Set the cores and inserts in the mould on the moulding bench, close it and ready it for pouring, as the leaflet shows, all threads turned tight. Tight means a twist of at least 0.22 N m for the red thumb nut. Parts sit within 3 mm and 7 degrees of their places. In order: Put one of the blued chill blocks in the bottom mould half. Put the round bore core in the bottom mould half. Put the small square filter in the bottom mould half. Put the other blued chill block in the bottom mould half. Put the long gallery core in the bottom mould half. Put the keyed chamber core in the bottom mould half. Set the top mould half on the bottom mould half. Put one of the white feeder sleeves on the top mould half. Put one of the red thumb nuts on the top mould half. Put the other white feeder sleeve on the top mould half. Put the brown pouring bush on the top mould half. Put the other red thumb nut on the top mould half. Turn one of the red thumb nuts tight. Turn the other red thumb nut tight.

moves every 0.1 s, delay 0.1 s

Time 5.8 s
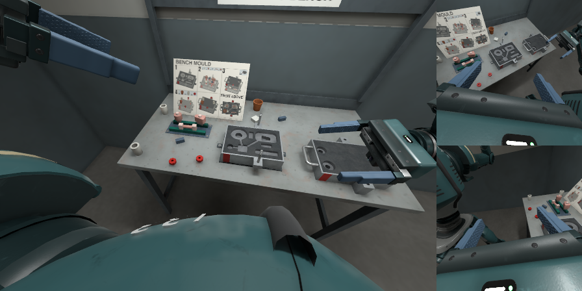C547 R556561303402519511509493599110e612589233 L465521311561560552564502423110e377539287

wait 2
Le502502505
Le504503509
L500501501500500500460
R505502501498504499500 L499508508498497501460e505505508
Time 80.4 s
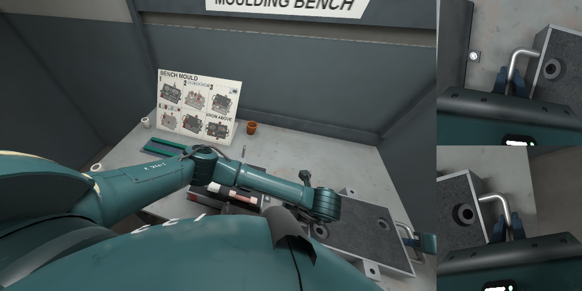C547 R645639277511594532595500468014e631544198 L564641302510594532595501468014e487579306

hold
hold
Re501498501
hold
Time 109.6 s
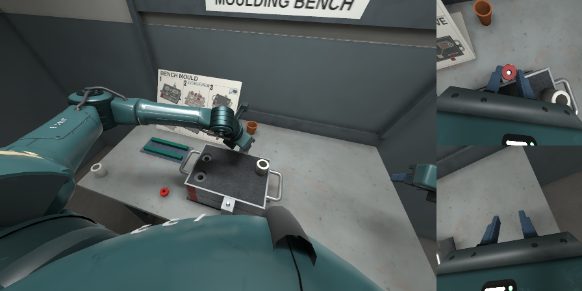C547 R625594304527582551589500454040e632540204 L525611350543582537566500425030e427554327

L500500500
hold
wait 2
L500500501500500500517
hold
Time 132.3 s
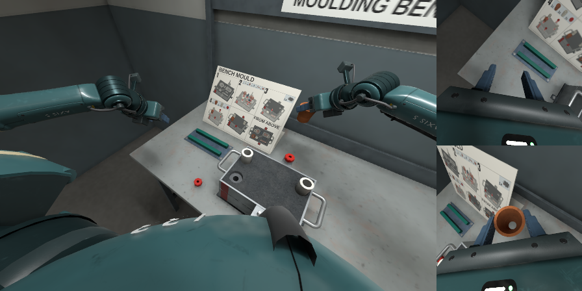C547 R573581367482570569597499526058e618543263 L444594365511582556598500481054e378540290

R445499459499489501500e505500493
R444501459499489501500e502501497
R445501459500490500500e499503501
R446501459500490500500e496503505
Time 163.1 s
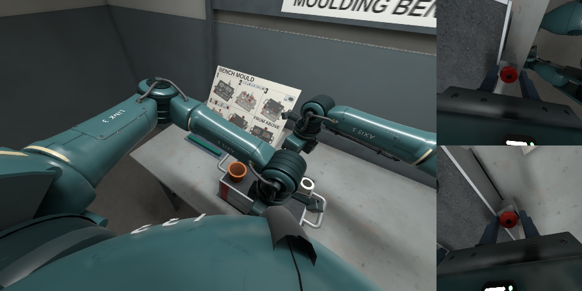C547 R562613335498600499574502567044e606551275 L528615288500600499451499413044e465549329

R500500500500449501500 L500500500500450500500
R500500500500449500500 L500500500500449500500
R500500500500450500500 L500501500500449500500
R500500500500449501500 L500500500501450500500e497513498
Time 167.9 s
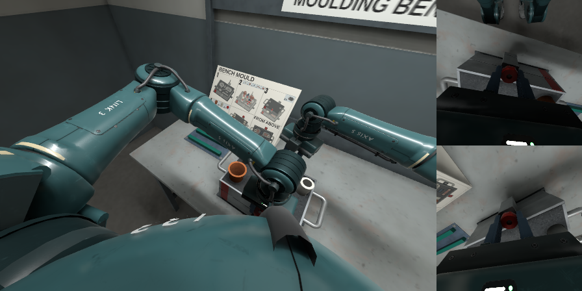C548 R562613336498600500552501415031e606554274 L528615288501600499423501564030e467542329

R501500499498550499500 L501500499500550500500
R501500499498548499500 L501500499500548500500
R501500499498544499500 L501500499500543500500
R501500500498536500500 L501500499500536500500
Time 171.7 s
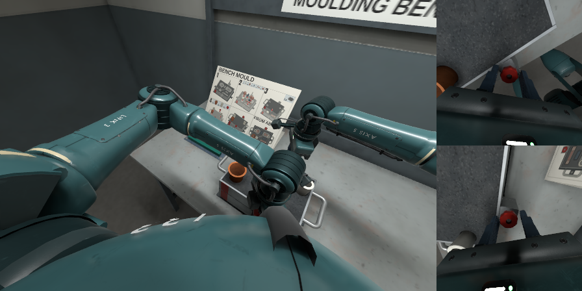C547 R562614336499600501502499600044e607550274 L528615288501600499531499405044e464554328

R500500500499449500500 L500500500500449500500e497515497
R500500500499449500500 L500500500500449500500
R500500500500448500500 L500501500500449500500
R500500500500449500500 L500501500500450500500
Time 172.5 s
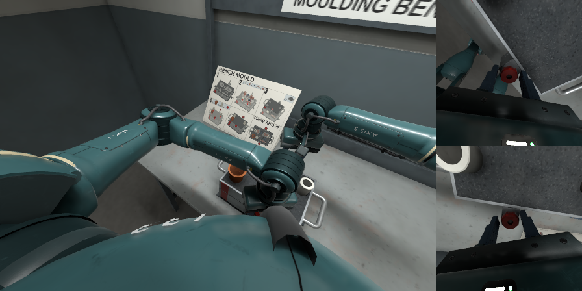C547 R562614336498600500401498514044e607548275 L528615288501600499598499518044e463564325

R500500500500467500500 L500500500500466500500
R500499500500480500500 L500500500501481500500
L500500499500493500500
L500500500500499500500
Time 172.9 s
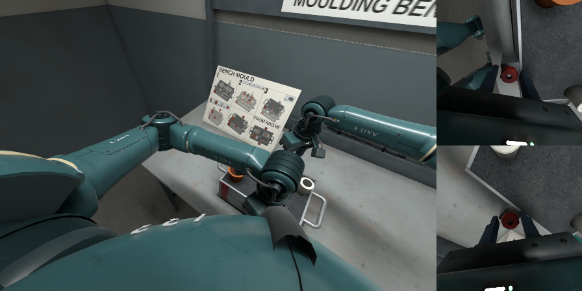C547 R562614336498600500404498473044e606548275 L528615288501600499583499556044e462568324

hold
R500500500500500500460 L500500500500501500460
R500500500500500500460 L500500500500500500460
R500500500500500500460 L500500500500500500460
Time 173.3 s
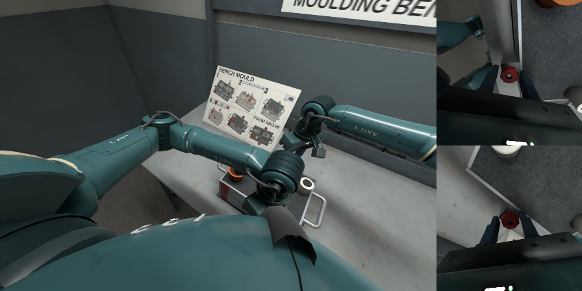C547 R562614335498600499404498473034e606548275 L528615288501600499582499557034e462568324

R501500500500500500466 L500500500500500500465
hold
hold
R502500501500502499500 L500500500500502500500
R502500501499513499500 L500500500500513500500
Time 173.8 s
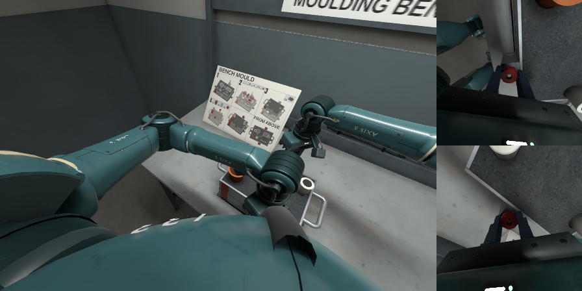C547 R562614335498600499404498473030e607548275 L528615288501600499582499557030e462568324

R502501501499527500500 L500500500500527500500
R502501500499540499500 L500500500500540500500
R502501500499548499500 L500500500500549500500
R502501500499551500500 L500500500500551500500
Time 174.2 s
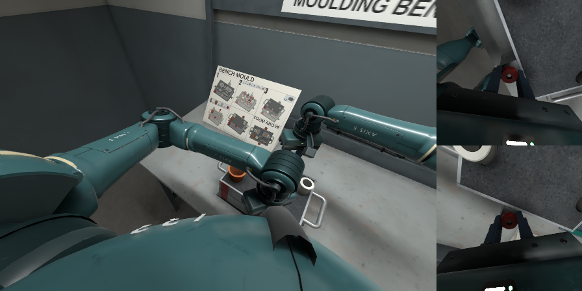C547 R562614335498600500402498518030e606548275 L528615288501600499599499513030e463564326

R502501500499553500500 L500500500500552500500
R503501500499553500500e501499499 L500500500500553500500
R503501500499553500500 L500500500500553499500
R503501500498553500500 L500500500500553499500
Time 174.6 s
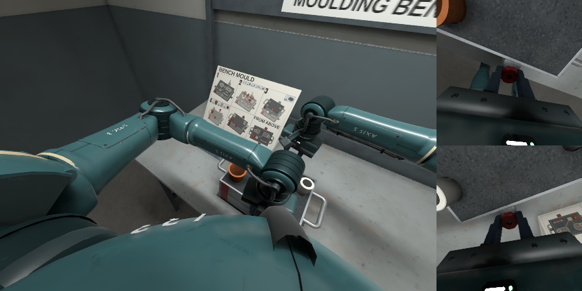C547 R562614336498600500443498582030e607549275 L528616288501600499579499438030e464559327

R503501500498553500500 L500500500500553499500
R503501500498554500500 L500500500500553499500
R503501500498554500500 L501500500500553499500
R503501499498553500500 L501500499500553499500e502485503
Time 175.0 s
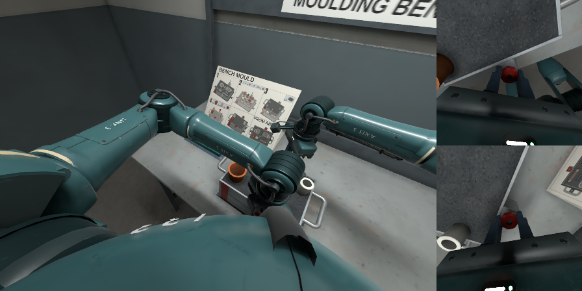C547 R562614336498600501518500598030e606550275 L528616288501600499510499400030e465554328

R503501499498552500500 L501500499500552499500
R503501499498553500500 L501500499500552499500
R503501499498552501500 L501500499500552499500
R502501499499550501500 L501500499500550499500
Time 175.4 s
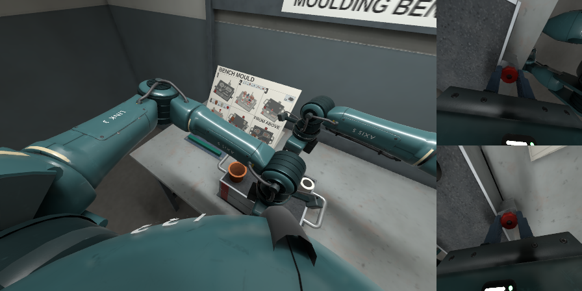C548 R562614336498600501576501565030e606551274 L528615288501600499444500417030e466549329

R502501499499546501500 L501500499500546499500
R502501499499538501500 L501500499499537499500
R502501499499530501500 L501500499499529499500
R502501499499523501500 L501500499499523499500
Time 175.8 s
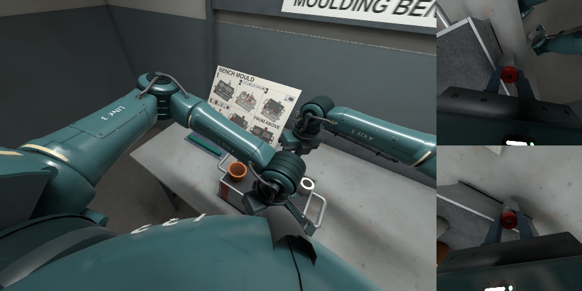C548 R562614336499600501600501499030e606553274 L528616288501600499403501475030e467546329

R502500499499518501500e501497500 L501500499499518499500
R502500499499517501500 L501500499499516499500
R502500499499517501500 L501500499499515499500
R502500499499517501500 L501500499499515500500
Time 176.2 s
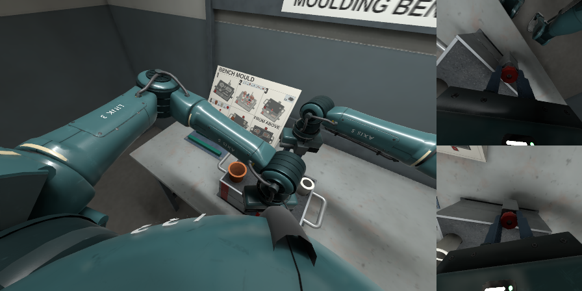C548 R562614336499600501597501474030e606552274 L528615288501600499400501501030e467545329

R501500499499517501500 L501500499499516500500
R501500499499516501500 L501500499499516499500
R501500499499516501500 L501500499499515500500
R501500499499517501500 L501500499500515500500
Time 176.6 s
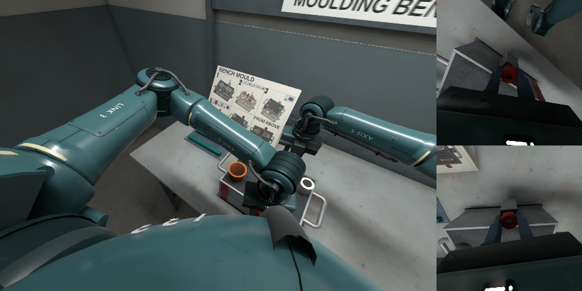C548 R562614336499600500587501450030e606553274 L528616288501600499404501527030e467544329

R501500499499517501500 L501500499500515500500
R501500499499513501500 L501500499499512500500
R501500499500509501500 L501500499499508500500
R500500500500500500500 L500500500500500500500
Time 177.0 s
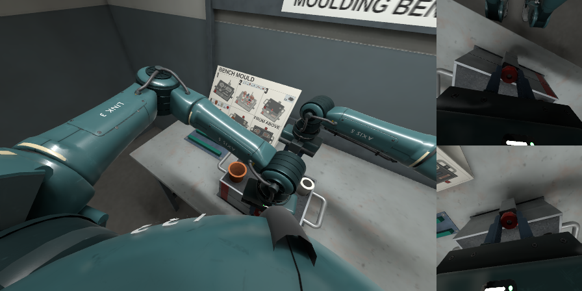C548 R562614336499600500576501435030e606553274 L528616288501600499410501544030e467543329

hold
hold
hold
hold
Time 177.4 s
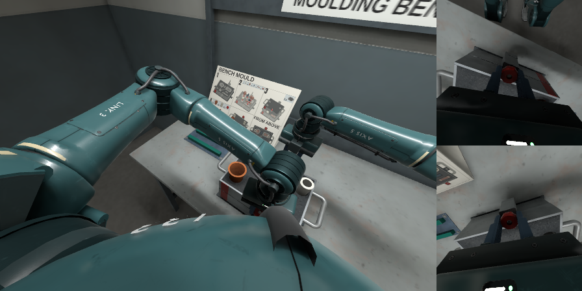C548 R562614336499600500575501434030e606553274 L528616288501600499410501544030e467543329

R500500500500500500500
R500500500500509500500
R500500500500517500500
R500500500500515500500
hold
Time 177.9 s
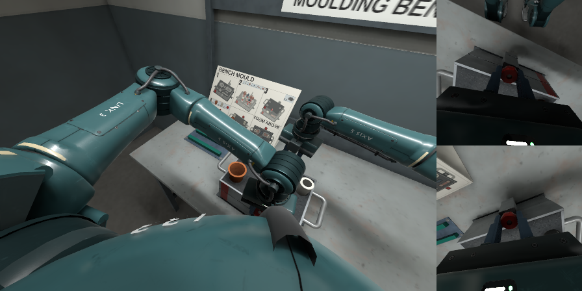C547 R562614336499600500568501427030e606553274 L528616288501600499410501544030e467543329

hold
L500500500500506500500
L500500500500513500500
L500500500500517500500
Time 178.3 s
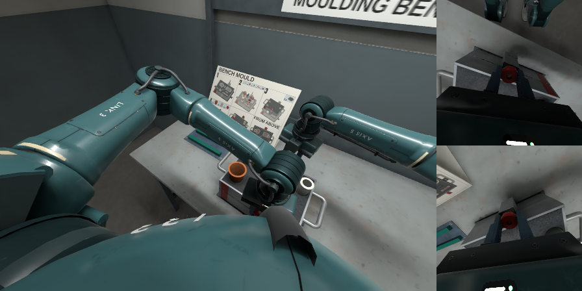C547 R562614336499600500565501424030e606553274 L528616288501600499411501546030e467543329

L500500500500516500500
L500500500500513500500
R500500500500500500500 L500500500500499500500
hold
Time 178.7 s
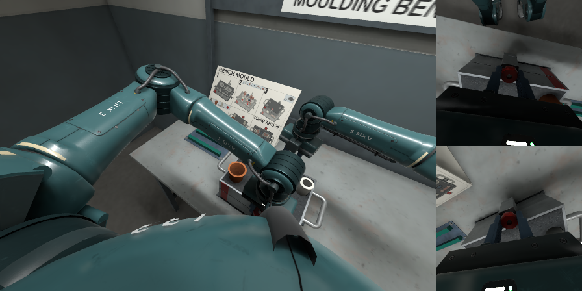C547 R562614336499600500565501424030e606553274 L528616288501600499422501563030e467542329

hold
hold
hold
R500500500500500500535 L500500500500498500535
hold
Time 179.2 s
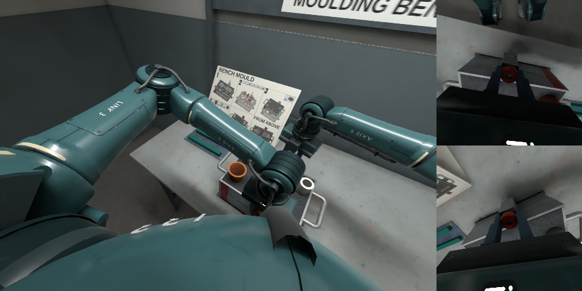C547 R562614336499600500565501424030e606553274 L528616288501600499421501561030e467542329

hold
hold
hold
hold
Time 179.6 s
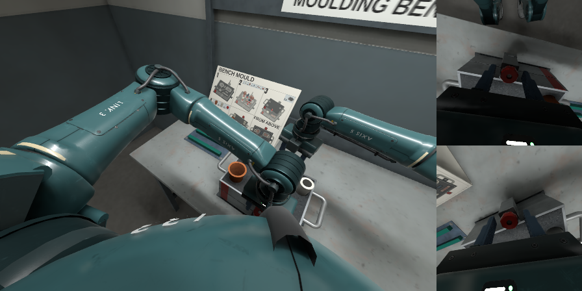C547 R562614336499600500565501424062e606553274 L528616288501600499420501560059e467542329

hold
R500494500 L500494500
R500486500 L499486500
R504477499502500499500 L494477505499495500500
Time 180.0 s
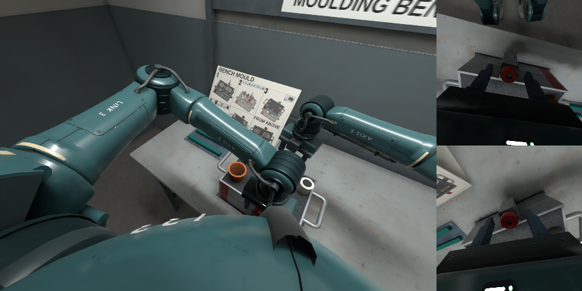C548 R562612336499600500565501424065e606552274 L528614288501600499420501559065e467541329

R510471498504500498500 L487471510498488501500
R521468495507500497500 L481476515497480501500
R531469492511500496500 L477485518496474500500
R538470491513500495500 L476491520495471500500
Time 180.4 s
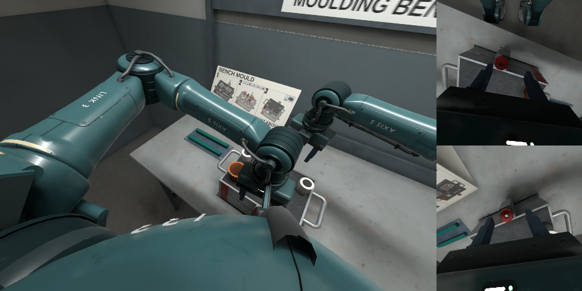C547 R567601335502600507565504424065e611547271 L523604292500600496410502544065e459537331

R538471491513500494500 L478495519495470500500
R539472490513500494500 L478497519494470500500
R539472490513500494500 L478498519494470500500
R537473491513500495500 L479498519495470500500
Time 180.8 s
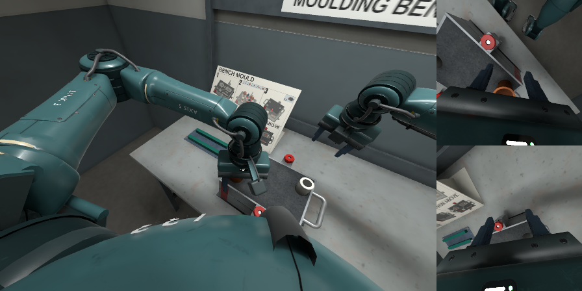C547 R584588331510596527566514426065e623542256 L513601300504599489400504500065e440537332

R532476492511500495500 L480497518495471499500
R527481494509500496500 L479497519495470498500e461499490
R520485495507500497500 L479498519496470498500e462498488
R512491497504500498500 L479498520496470498500e463500486
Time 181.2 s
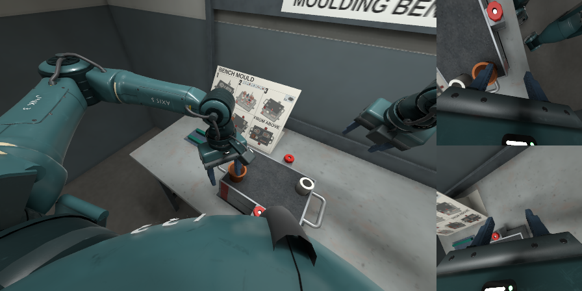C547 R598578327517589543567522429065e629539241 L503600309512598484411504455065e423538328

L479497520496470497500e463501483
L480497521497470496500
R500500500 L480497521497470496500
L480498521497470495500
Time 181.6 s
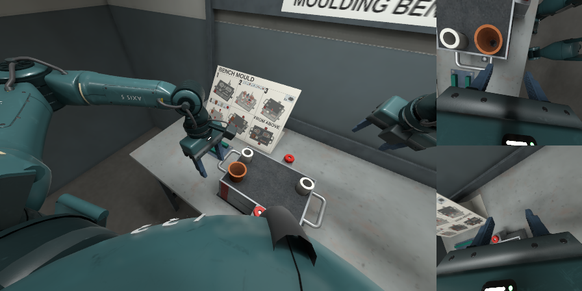C548 R601575326518587546568523430065e630539238 L494599318523596487440503420065e407538321

L480498521498471495500
L479497522499471495500
L478497523499470495500
L477497523499469495500
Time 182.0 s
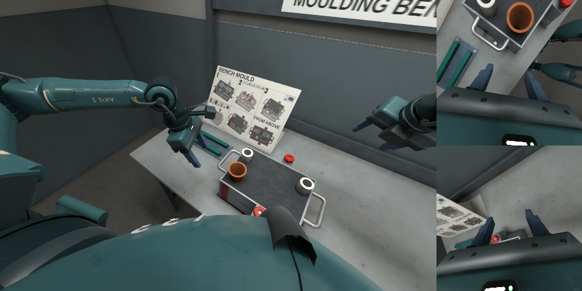C547 R601575326518587546568523430065e630539238 L485598327534594497482503402065e394539311

L477497524500470495500
L476497525501470495500
L475498525502470496500
L474497526502470496500
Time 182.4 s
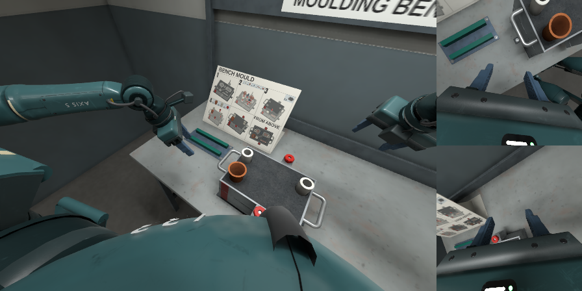C547 R601575326518587546568523430065e630539238 L475596338539591514528502404065e385539300

L474497526502470495500
L472497527503470496500
L471497527504470496500
L471497527504469496500
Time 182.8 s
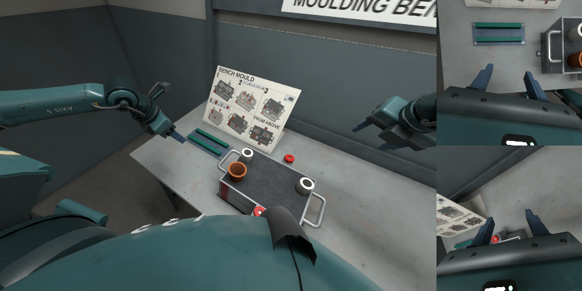C547 R601575326518587546568523430065e630539238 L461595350533587536572502430065e379539291

L471497527504469496500
L473497524503473497500
L477498520503477498500
L482498515502482498500
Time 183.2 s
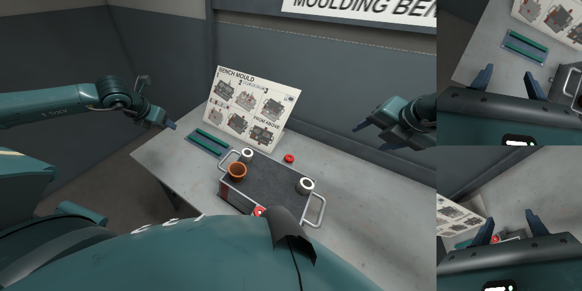C547 R601575326518587546568523430065e630539238 L450594360520584551593500463065e378539290

L488498511502487498500
L492499506501492499500
hold
L500500500
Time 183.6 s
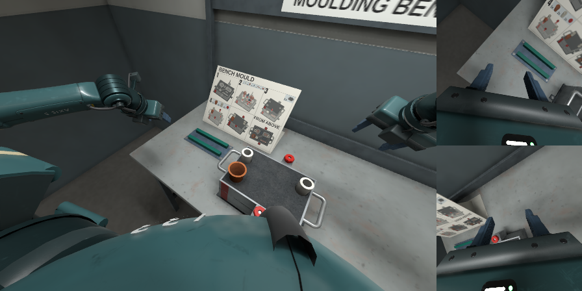C547 R601575326518587546568523430065e630539238 L444593365511582556599499483065e378539290

hold
hold
hold
hold
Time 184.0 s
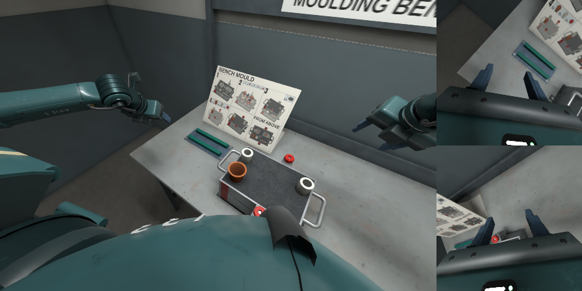C547 R601575326518587546568523430065e630539238 L444593365511582556599499483065e378539290

hold
hold
hold
hold
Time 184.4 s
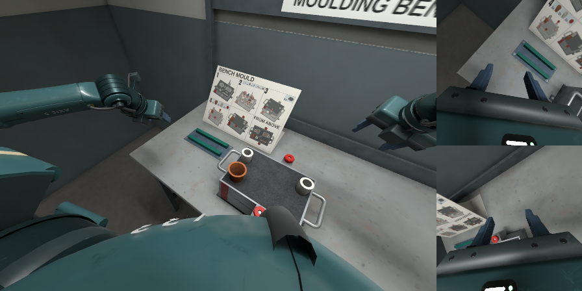C547 R601575326518587546568523430065e630539238 L444593365511582556599499483065e378539290

done
